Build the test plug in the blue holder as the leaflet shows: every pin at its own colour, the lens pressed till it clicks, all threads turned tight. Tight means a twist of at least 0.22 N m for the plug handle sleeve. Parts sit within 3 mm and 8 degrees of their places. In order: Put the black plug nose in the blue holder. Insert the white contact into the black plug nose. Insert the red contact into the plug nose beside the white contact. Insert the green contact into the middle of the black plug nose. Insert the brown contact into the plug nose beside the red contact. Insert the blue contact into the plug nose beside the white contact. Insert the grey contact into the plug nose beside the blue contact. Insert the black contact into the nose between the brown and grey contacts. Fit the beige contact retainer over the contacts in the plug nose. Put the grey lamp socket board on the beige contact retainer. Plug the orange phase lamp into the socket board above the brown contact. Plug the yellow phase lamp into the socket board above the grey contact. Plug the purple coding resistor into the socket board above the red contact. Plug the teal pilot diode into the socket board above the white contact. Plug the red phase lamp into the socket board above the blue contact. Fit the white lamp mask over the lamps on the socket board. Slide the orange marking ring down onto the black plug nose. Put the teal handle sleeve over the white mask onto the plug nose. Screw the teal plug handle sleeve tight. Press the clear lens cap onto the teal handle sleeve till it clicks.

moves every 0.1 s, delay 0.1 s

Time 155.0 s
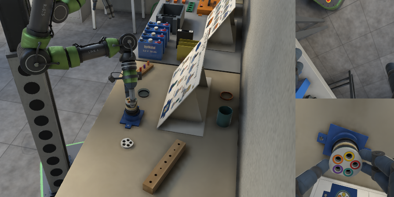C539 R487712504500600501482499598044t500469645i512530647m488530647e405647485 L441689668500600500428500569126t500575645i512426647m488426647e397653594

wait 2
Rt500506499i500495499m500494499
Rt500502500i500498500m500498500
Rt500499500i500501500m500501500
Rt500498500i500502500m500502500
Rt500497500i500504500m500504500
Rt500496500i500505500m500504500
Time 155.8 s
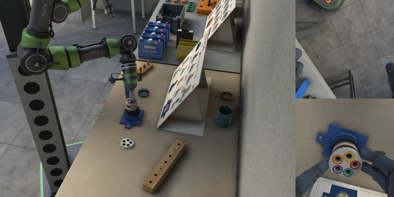C539 R487713504501600501482499598048t500467645i512532647m488532647e405647485 L441689668500600500428500569126t500575645i512426647m488426647e397653594

Rt500495500i500505500m500505500
R499500500m500503500
hold
hold
R499498500
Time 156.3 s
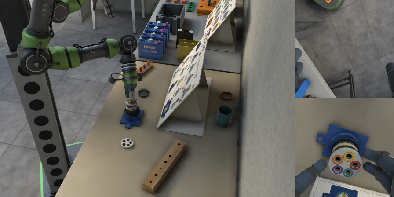C539 R487713504501600501481499598057t500462645i512537647m488537647e405647485 L441689668500600500428500569126t500575645i512426647m488426647e397653594

R500490499
R500482499
R500483499
hold
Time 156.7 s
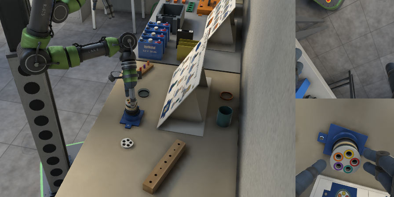C539 R487710504501600501481499598057t500462645i512537647m488537647e405647485 L441689668500600500428500569126t500575645i512426647m488426647e397653594

R499496500
hold
hold
hold
R502498513500497500500t500508501i500492500m500491500
